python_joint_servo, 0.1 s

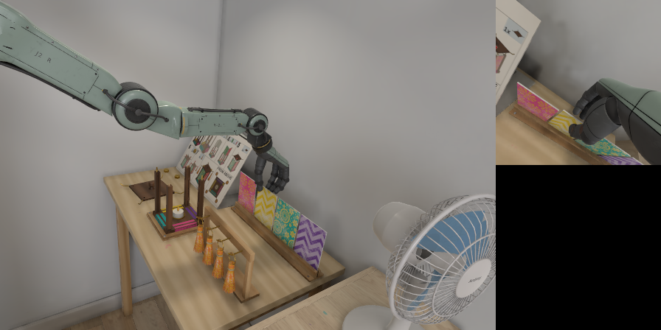R joints -2 50 38 3 -57 -6, 849 53 171, -11 -1 -99, 99 11 -11, 22, tips 19 36 148, 27 76 150, 5 77 150, -16 78 146. Torso joints 782. Base. Camera 299 -779 660, 45 80 -39, 89 -45 10
arm.servo_j([-0.033, 0.871, 0.657, 0.051, -0.992, -0.099])
arm.gripper.move(0.022)
arm.move_thumb(0.019, 0.036, 0.148)
arm.move_index(0.027, 0.076, 0.150)
arm.move_middle(0.005, 0.077, 0.150)
arm.move_ring(-0.016, 0.078, 0.146)
torso.move(0.782)
base.move(0.000, 0.000, 0.000)

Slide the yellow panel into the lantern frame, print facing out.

arm.servo_j([-0.032, 0.895, 0.549, 0.054, -0.906, -0.104])
arm.gripper.move(0.021)
arm.move_thumb(0.020, 0.036, 0.148)
arm.move_middle(0.006, 0.077, 0.150)
